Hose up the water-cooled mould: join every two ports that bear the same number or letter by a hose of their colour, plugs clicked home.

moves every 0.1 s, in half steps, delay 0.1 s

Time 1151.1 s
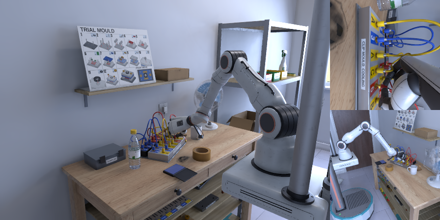C515 R513645633488568573401499484000t522550655i526578658m510564589r485562579l469560572e577518534

Ri504480488
hold
hold
hold
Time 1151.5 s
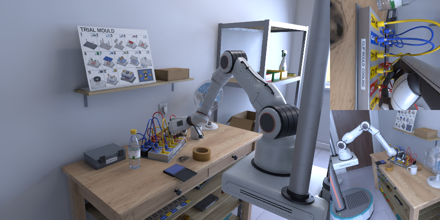C515 R513645633488568573401499484000t522550655i526578658m510564589r485562579l469560572e577518534

hold
hold
R503506494t504518491i503482489
Rt504517492i503483490
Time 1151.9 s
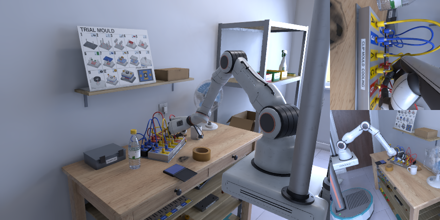C515 R513645633488568573401499484000t522550655i526578658m510564589r485562579l469560572e577518534

R504508495t504515493i503484491
Ri503485491
Rt504514494
Ri503486492
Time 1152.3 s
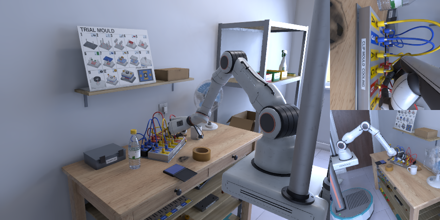C515 R513646633488568573401499484000t522550655i526578658m510564589r485562579l469560572e577518534

hold
R503506494502498499500t504515493i503484491
R504506495506496499500t504517492i503483490
R503506496512492500500
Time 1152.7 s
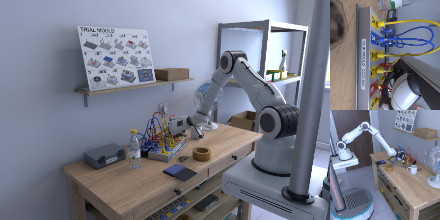C515 R513646633487567573401499483000t522550655i526578658m510564589r485562579l469560572e577518534

R503508496514490501500
R506510494514490501500
R507510492514490501500
R509510491514490501500
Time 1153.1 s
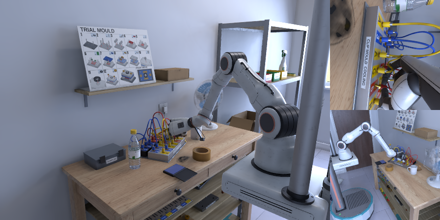C515 R512645633481560578403500477000t522551656i532578658m510564589r485562579l469560572e577520536

hold
hold
hold
hold
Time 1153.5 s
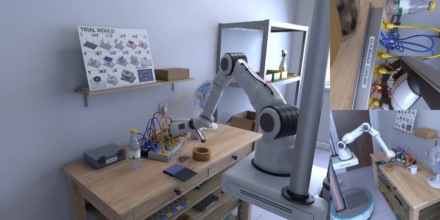C515 R512645633478556580403500474000t521551656i532578658m510564589r485562579l469560572e578520536

hold
hold
hold
R509512495t505520489i498480487
